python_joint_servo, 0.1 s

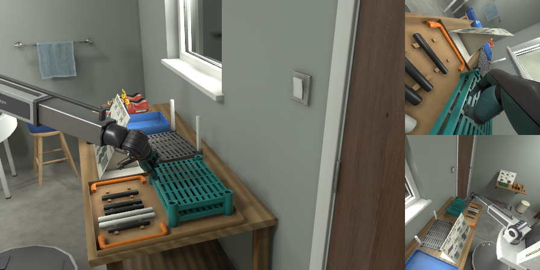R joints 34 78 235 44 -90 -142, 685 -269 115, 41 8 -91, -9 99 4, 7, tips 15 29 122, 15 66 123, 6 36 87, -8 31 78, -18 32 70. Torso joints 702. Base. Camera 618 -1507 738, 19 91 -36, 98 -21 -2
arm.servo_j([0.599, 1.368, 0.235, 0.774, -1.577, -2.481])
arm.gripper.move(0.007)
arm.move_thumb(0.015, 0.029, 0.122)
arm.move_index(0.015, 0.066, 0.123)
arm.move_middle(0.006, 0.036, 0.087)
arm.move_ring(-0.008, 0.031, 0.078)
arm.move_little(-0.018, 0.032, 0.070)
torso.move(0.702)
base.move(0.000, 0.000, 0.000)

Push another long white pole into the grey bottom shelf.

arm.servo_j([0.656, 1.347, 0.254, 0.687, -1.629, -2.517])
arm.move_ring(-0.009, 0.031, 0.077)
